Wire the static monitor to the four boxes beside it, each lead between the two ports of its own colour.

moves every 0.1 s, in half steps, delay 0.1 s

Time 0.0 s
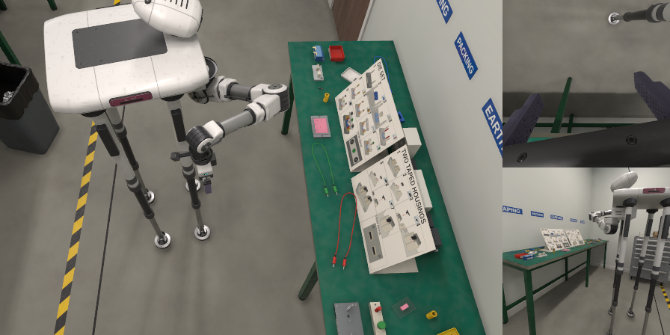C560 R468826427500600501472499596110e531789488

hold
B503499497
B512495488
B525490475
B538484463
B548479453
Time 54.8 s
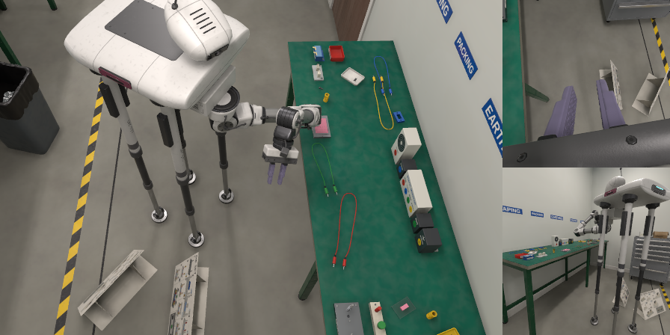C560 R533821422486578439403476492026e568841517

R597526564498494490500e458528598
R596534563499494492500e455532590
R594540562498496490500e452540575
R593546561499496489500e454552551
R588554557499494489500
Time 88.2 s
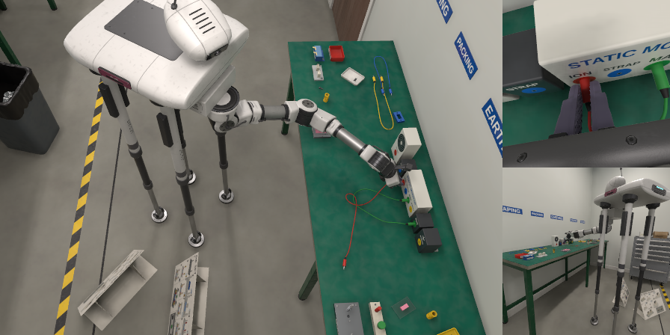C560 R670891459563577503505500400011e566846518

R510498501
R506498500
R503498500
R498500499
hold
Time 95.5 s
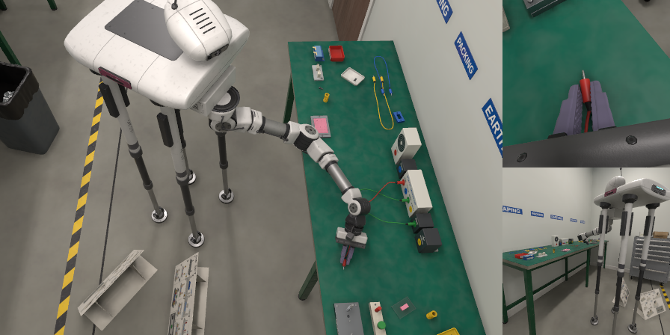C560 R600898373483572432403500524011e567855492

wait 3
R503492503
R505478507500498500500
R509454518500492500500
R512436532500484500500
R521428549500474500500
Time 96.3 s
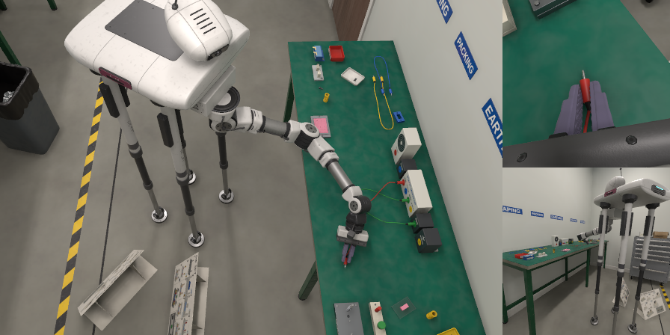C560 R601892376486572432402500520011e568852497

R525430563500468500500
R532440577500464500500
R534452587500460500500
R539464593499458502500e483490585
R539474599499458502500
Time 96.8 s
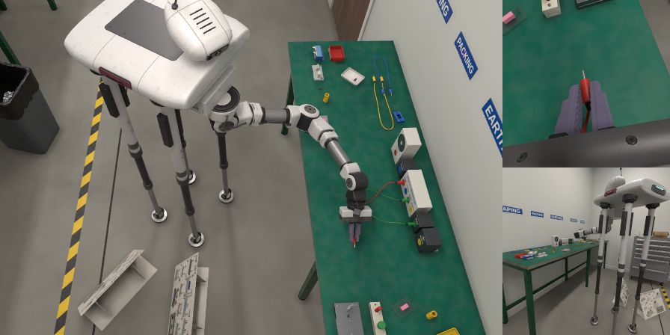C560 R609877394508572431401501489011e566845518

R539480602500460500500
R539482602500460500500
R539484602502460501500
R540488605502458501500
R540492605500458500500
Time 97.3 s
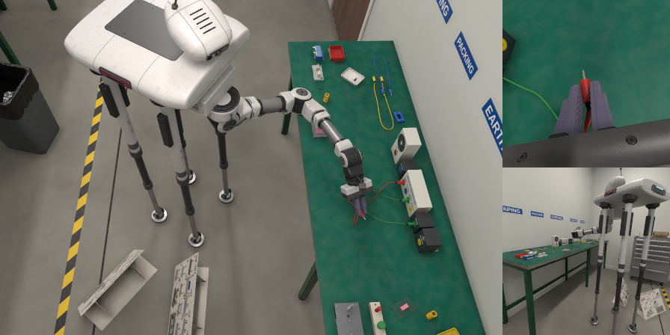C560 R619872419531572438411500455011e559844537

R541496606500458500500
R540500607500460500500
R538502606500460500500
R538506606500458500500
R538508606500458500500
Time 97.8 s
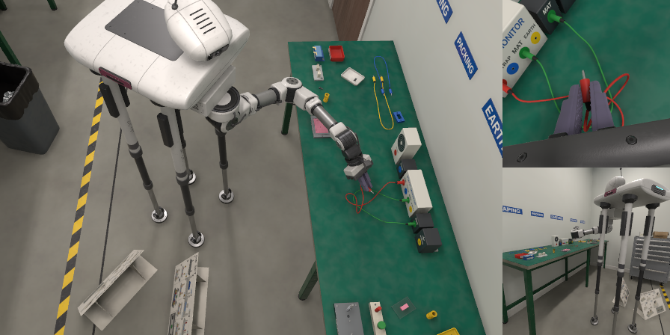C560 R628871443549571450429500429011e552844548

R537510608500458500500
R536512609500458500500
R537514608500458500500
R540518605502458501500
R544526600502458501500
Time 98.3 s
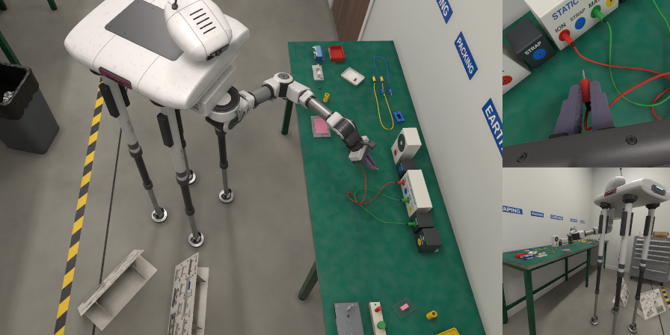C560 R638873470564571471460499409011e544847556

R547534593500460500500
R556544582501460498500
R562550569501464498500
R564552549500470500500
R559548532500478500500
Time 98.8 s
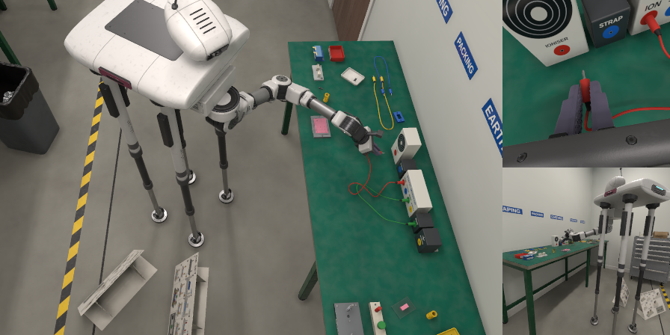C560 R652884493570572497496500400011e544852553

R545536518500488500500
R530524507501494498500
R516510500
R506504500
hold
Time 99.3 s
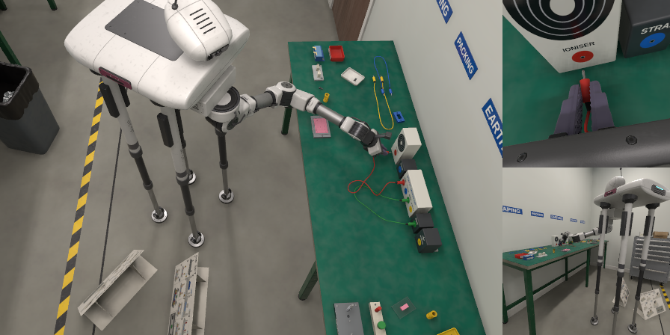C560 R661891497570572503504500400011e547854549

hold
hold
R501500498
R505498497
R510498498
R510498498
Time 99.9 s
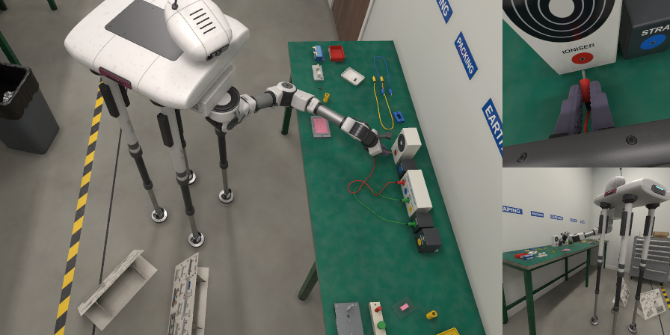C560 R662891497570572503504500400011e548853548

R511498499
R511498499
R511498499
R511500499
R513500500
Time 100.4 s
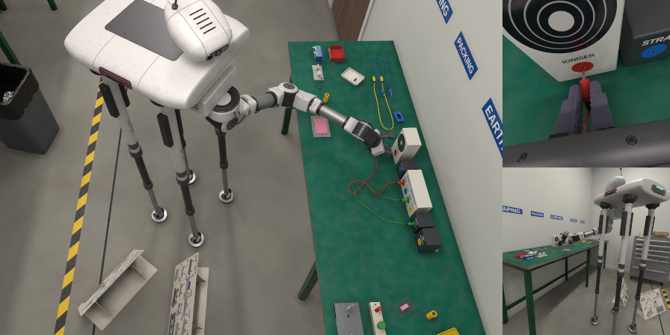C560 R665891496570572503504500400011e550852546

R513500500
R511500499
R513498500
R516498500
R516498500
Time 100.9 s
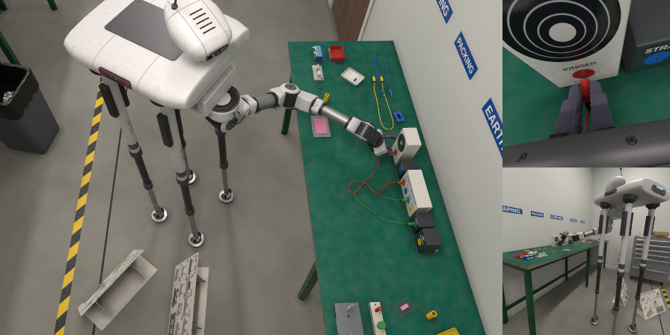C560 R667891496569572503504500400011e551852545

R516498500
R520498501
R523498501
R524498499
R521496500
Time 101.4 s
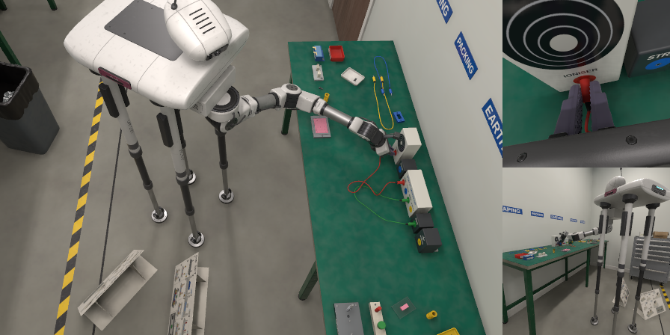C560 R669891497568573503505500400011e553851543

R518496500
R516496500
R513498500
R508498499
R506498500
R503498500
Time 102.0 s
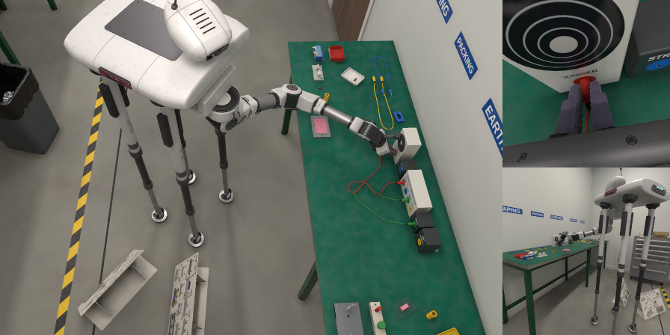C560 R669891497568573503505500400011e553851544

R498498499
R497498500
hold
hold
R500498500500500500500
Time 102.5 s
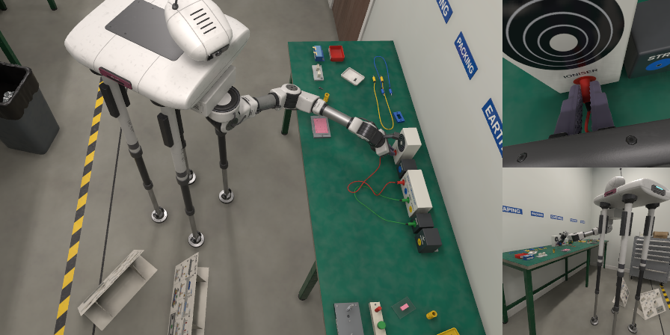C560 R669891497570572503504500400011e552851544

hold
hold
hold
R498498499500500500515
hold
R497498500498500499500
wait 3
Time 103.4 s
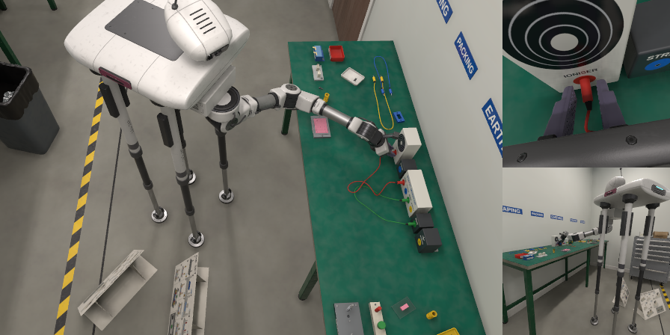C560 R668890497570572503504499400026e552852544

R498500499
R493496499500498503500
R484490500500494506500
R476482501498488512500
R470480501497482519500
R466476500496478523500
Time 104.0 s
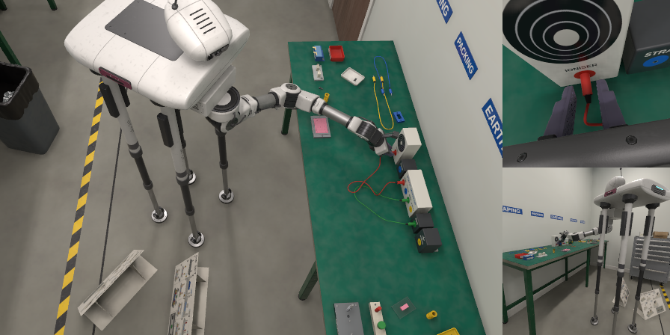C560 R665888497565575506510499401026e553849544

R462478502495472525500
R457478501494470526500
R456476499493468523500
R453476500493466520500
R453474500494464516500
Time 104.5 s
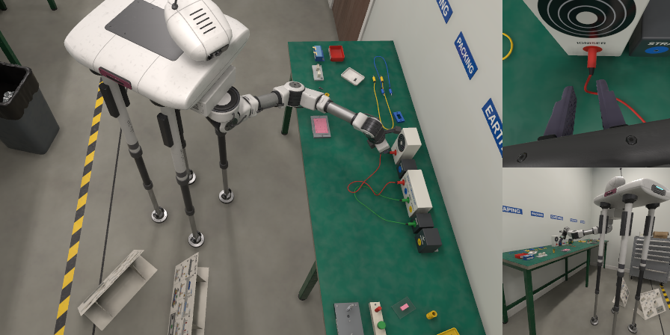C560 R656883497548587515532499405026e556845542

R450474500495462512500
R452472501498462506500
R452470501501462498500
R455468504505462494500e502474507
R459468505511462491500e505450510
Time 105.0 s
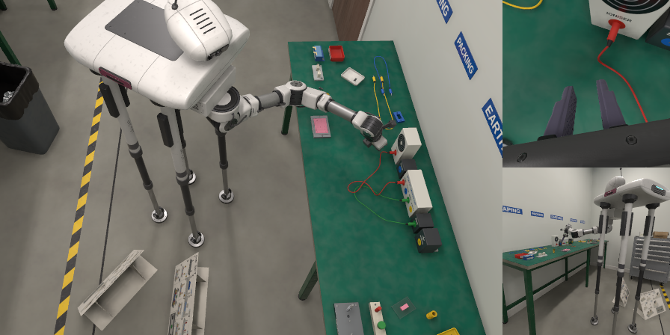C560 R644876497535590525560499420026e557842541

R464464506515464489500e509434505
R468462504517466486500e510430501
R473460504517470486500e512434492
R479462503518474489500e513436488
R487464502512480492500
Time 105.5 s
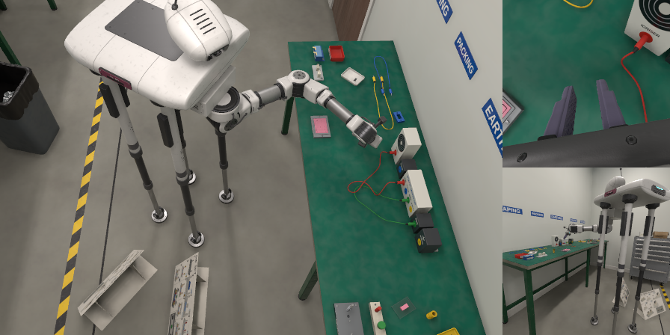C560 R635867499533582546581500442026e559828542

R493474502510488495500e508456488
R497482500505492497500e502464491
R500490500
hold
hold
